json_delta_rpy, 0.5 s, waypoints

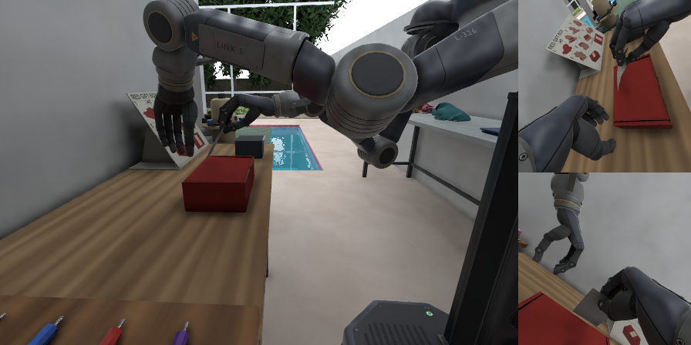R 621 -42 959, 70 10 -71, 70 10 71, 0, tips 16 44 123, 21 55 124, 4 55 125, -12 51 121, -27 54 110. L 670 108 940, -4 8 -100, -50 86 9, 36, tips 15 -21 125, 21 -72 126, 4 -73 126, -12 -73 122, -27 -75 109. Base. Camera 462 631 1064, 10 -94 -32, -99 -10 -1

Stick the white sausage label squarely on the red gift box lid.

{"right": {"position": {"x": -18.3, "y": -4.6, "z": -52.5}, "rotation": {"roll": -0.1, "pitch": 0.1, "yaw": 1.0}, "thumb": {"thumb_x": 0.9, "thumb_y": 7.7, "thumb_z": -2.9}, "index": {"index_x": -0.6, "index_y": -7.1, "index_z": -2.8}, "middle": {"middle_x": 0.6, "middle_y": -3.1, "middle_z": -1.6}, "little": {"little_x": -0.1, "little_y": 0.0, "little_z": 0.0}}, "left": {"position": {"x": -8.4, "y": -80.3, "z": -28.6}, "rotation": {"roll": 0.1, "pitch": 0.0, "yaw": -0.1}, "thumb": {"thumb_x": 0.1, "thumb_y": 0.3, "thumb_z": 0.1}, "index": {"index_x": -0.2, "index_y": -0.2, "index_z": 0.5}, "middle": {"middle_x": 0.0, "middle_y": -0.2, "middle_z": 0.1}, "ring": {"ring_x": 0.0, "ring_y": 0.1, "ring_z": 0.0}, "little": {"little_x": -0.1, "little_y": -0.1, "little_z": 0.0}}, "base": {"forward": 0.1, "left": 0.1, "turn_left": 0.0}}
